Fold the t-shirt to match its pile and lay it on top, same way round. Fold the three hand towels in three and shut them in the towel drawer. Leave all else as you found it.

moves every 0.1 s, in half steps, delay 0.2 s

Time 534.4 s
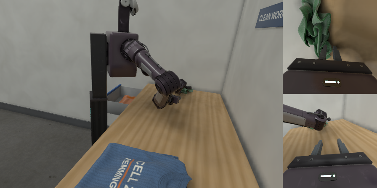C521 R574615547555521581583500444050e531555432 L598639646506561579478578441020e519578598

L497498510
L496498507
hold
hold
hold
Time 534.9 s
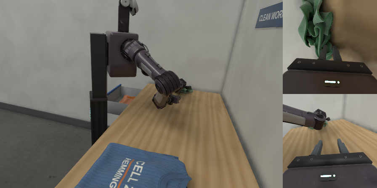C521 R574615547555521581583500444050e531555432 L598639648506562579478578441020e519578599

L496498501500500500497
L496498501500500500508
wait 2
L498498501500500500497
hold
L496496501
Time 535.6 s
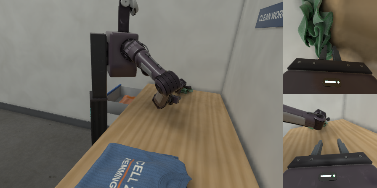C521 R574615547555521581583500444050e531555432 L598639648506562579478578441018e519578599

L496496501500500500508
L496498501
L496498501500500500497
hold
hold
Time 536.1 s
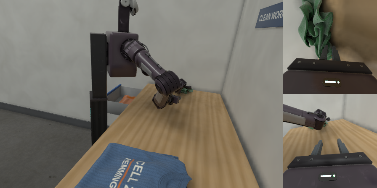C521 R574615547555521581583500444050e531555432 L598639648505561579478578441014e519577599

hold
hold
L496498501498500499497
hold
L498498501500500500497
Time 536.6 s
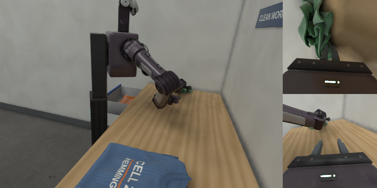C521 R574615547555521581583500444050e531555432 L598639648505561579478578441005e519577599

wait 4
L495498503500500500508
hold
L496498501
hold
hold
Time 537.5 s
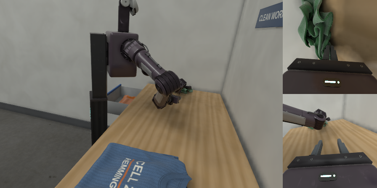C521 R574615547555521581583500444050e531555432 L598639648505562579478577441003e519577599

hold
hold
L496496501500500500492
hold
L496498501
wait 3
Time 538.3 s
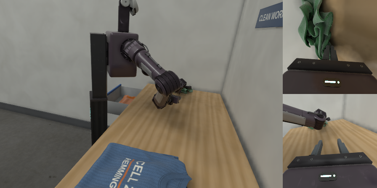C521 R574615547555521581583500444050e531555432 L598639648505562579478577441003e519577599

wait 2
R498496501 L496494501
R498488501e502490501 L496486501e501490502
R498476501e502478501 L495476503e501476502
R498466501e501468502 L497466503e502462499
R498458501e502460501 L496456501e502458499
R498450501e501456498 L496448501e502458501
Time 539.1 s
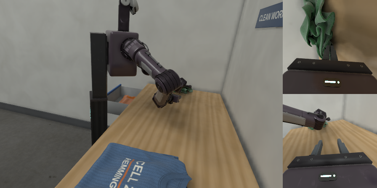C521 R574613547555521581583500444050e531553431 L598637648505562579478577441003e519575599

R496450501e499456498 L496450501e502458501
R498456501e500460500 L495454503e502456499
R498460501e501460502 L496458501e503456497
R498460501e502460501 L496458501e503456497
R498460499e501462502 L496460501e503456497
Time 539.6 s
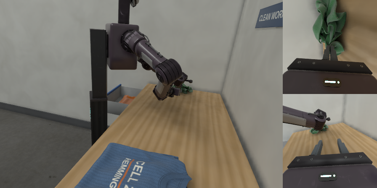C521 R574600547555521581583500444050e530541431 L598624648505562579478577441003e519565600

R498460499e502460501 L496458501e503456497
R498462501e503462503 L496460501e503456497
R498460501e501462502 L496460501e502456499
R498458501e501460502 L496458501e502456499
R496458501e501460502 L495458503e502456499
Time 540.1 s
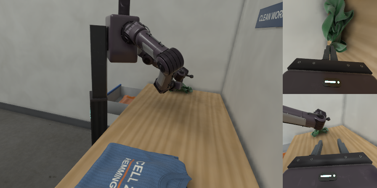C521 R574589547555521581583500444050e531530431 L598613648505562579478577441003e519553600

R496458501e502460501 L495456503e503456497
R498460501e501462502 L496458501e503456497
R498458501e501462502 L496458499e503456497
R498460501e503462503 L496458501e503456497
R498460501e503462503 L495458503e502456499
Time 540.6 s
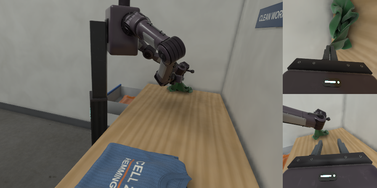C521 R574578547555521581583500444050e530518431 L598602648505562579478577441003e519542600

R497466503e503464505 L495464503e503454497
R497476503e505472506 L495474503e504458495
R498486501e505486506 L496486501e504476495
hold
hold
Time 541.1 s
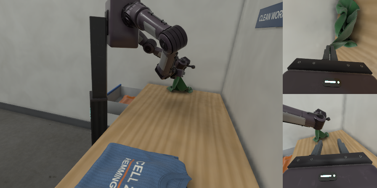C521 R574569547555521581583500444050e531508432 L598592648505562579478577441003e519531599

hold
hold
hold
hold
hold
hold
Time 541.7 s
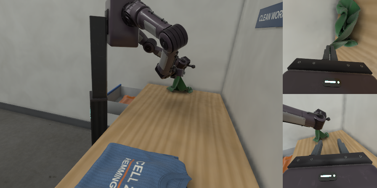C521 R574568547555521581583500444050e531508432 L598592648505562579478577441003e519531599

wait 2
L501480498501508498500
L507462496501518496500
L508448494504524495500
R495498503 L507438492504528493500
L508434488504530493500
L508432486506532495500
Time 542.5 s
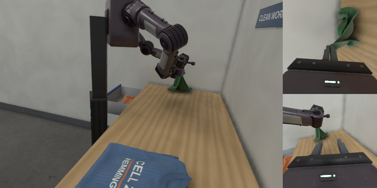C521 R574568547555521581583500444050e531508432 L600584646518560578472579445003e514536604

L507434483506532495500
L504436480504532493500
L502436480504532493500
L502436480504532493500
L500436477504532495500
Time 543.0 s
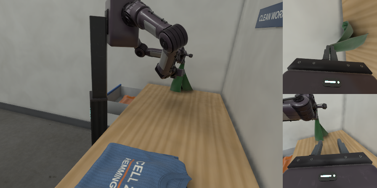C521 R574568547555521581583500444050e531508432 L602566641545556570462583459002e503543616

L498436477504530495500
L496438476504530493500
L495438476504528493500
L493438475501522496500
L489440472499518498500
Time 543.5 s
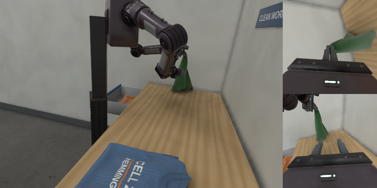C521 R574568547555521581583500444050e531508432 L603549634566551555456586474002e494545626

L487440471499514498500
L484440468499512496500
L481442465497514495500
L479442465497514497500e511472532
L477440464499514498500e517456551
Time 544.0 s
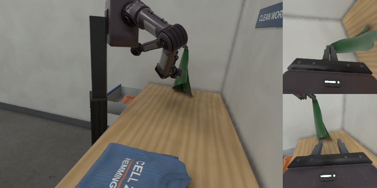C521 R574568547555521581583500444050e531508432 L600533626576549544455587480002e493543631

L473440463499514498500e513458548
L470444460499514498500e511466532
L470444458497514497500e515468521
L470446458497512497500e515472515
L472450461499512498500
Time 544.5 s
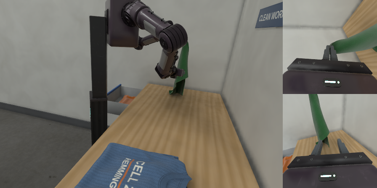C521 R574568547555521581583500444050e531508432 L594517615582547533455588484002e497532644

L476462468501510498500
L481472478500506500500
L489484488498504499500
L495494496
hold
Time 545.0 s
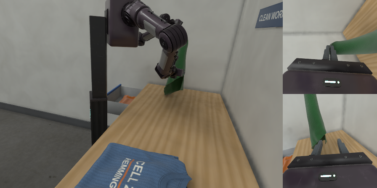C521 R574568547555521581583500444050e531508432 L588507607585547525455588487002e500524648

hold
hold
B500500499
B497497492
B493493480
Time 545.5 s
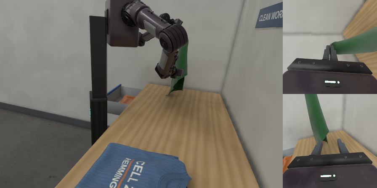C521 R574568547555521581583500444050e531508432 L588507606585547524455588486002e500525648

L493496494502500499500 B489488466
B485484454
B480481444
B477479436
B476477430
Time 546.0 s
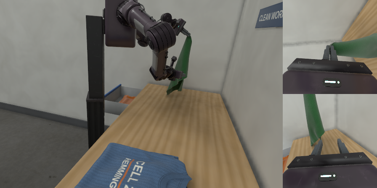C521 R570568527564521574576500435050e517508419 L591507584587546514454589492002e507524638

B475476427
L498500502 B475476427
B476477429
B477478435
B480480442
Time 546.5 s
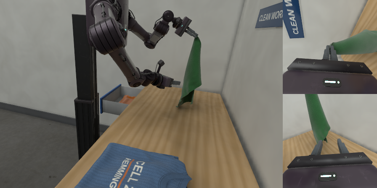C521 R551568481582521554555500417050e472508393 L588507530588546490454589505002e521524607

B484484452
B487488463
B491492476
B497496489
hold
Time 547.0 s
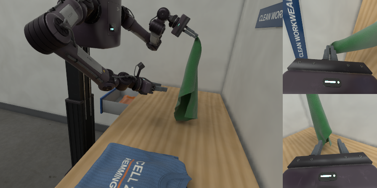C521 R531568454590521538539500408050e434508382 L576507495585546474456589514002e525525580

hold
hold
hold
hold
hold
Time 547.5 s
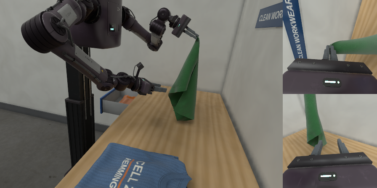C521 R531568453591521537538500407050e431508381 L577507494584546473456589514002e526525578

hold
hold
hold
hold
hold
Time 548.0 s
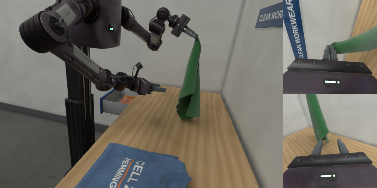C521 R531568453591521537538500407050e431508381 L576507494584546473456589514002e526524578

hold
hold
hold
hold
hold
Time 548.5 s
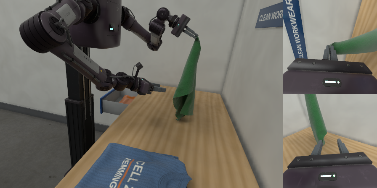C521 R531568453591521537538500407050e431508381 L576507494584546473456589514002e526524578

hold
hold
hold
hold
hold
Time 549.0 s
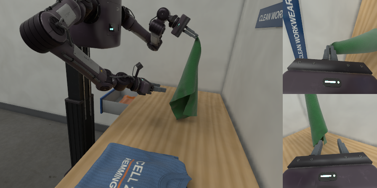C521 R531568453591521537538500407050e431508381 L576507494584546473456589514002e526524578

hold
hold
hold
hold
hold
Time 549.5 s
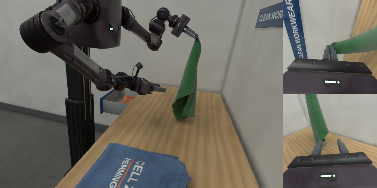C521 R531568453591521537538500407050e431508381 L576507494584546473456589514002e526524578

hold
hold
hold
hold
hold
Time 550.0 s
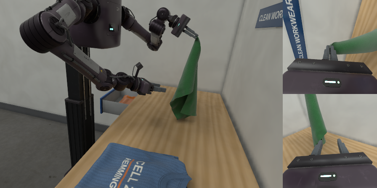C521 R531568453591521537538500407050e431508381 L576507494584546473456589514002e526524578

hold
hold
hold
hold
hold
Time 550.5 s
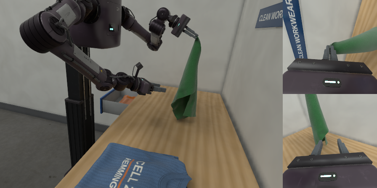C521 R531568453591521537538500407050e431508381 L576507494584546473456589514002e526524578

hold
hold
hold
hold
hold
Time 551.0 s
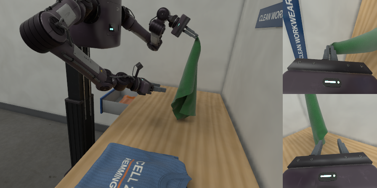C521 R531568453591521537538500407050e431508381 L576507494584546473456589514002e526524578

hold
hold
hold
hold
hold
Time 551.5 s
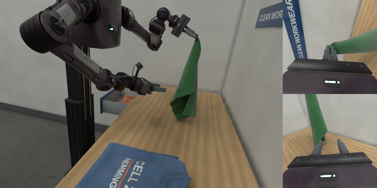C521 R531568453591521537538500407050e431508381 L576507494584546473456589514002e526524578

hold
hold
hold
hold
hold
